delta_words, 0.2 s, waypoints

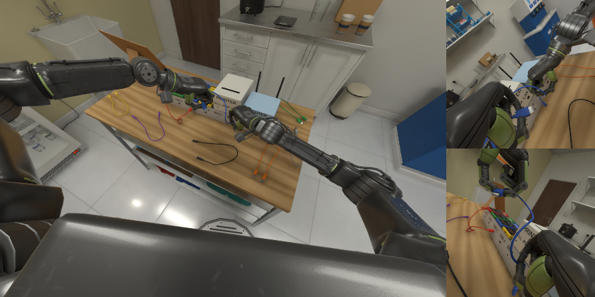R 36 483 453, -36 85 38, -33 -50 80, 0, tips 18 36 106, 20 49 107, 7 45 63, -10 43 56, -22 42 51. L -72 388 444, 20 97 11, -87 23 -43, 3, tips 17 -33 107, 18 -58 108, 7 -46 63, -11 -43 56, -22 -42 51. Base. Head 7 57. Camera 601, 0 84 55, 100 0 0

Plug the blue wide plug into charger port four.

R up 1 open 1t501510495i502490493m500500500r500500500l501499501 L left 6 up 4 away 4 tipnear 3 ccw 12 tipright 2 close 3t504478487i505521485m500500500r500500500l501501501 B500500500
